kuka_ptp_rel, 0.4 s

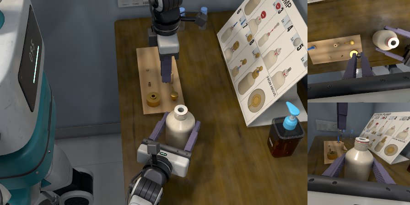R joints 32 33 -76 96 -127 -5 -12, 455 85 71, 45 87 -17, 89 -46 -1, 79. L joints 102 45 -108 111 -86 78 -115, 424 190 155, 0 1 -100, 0 -100 -1, 13. Torso joints 357. Base. Camera 326 -552 926, 5 64 -76, 99 -11 -2

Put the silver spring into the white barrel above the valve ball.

R: GRIP(73.0)
L: PTP_REL {A1 0.19, A2 -13.83, A3 4.53, A4 -8.63, A5 4.10, A6 2.74, A7 5.10}
L: GRIP(10.2)
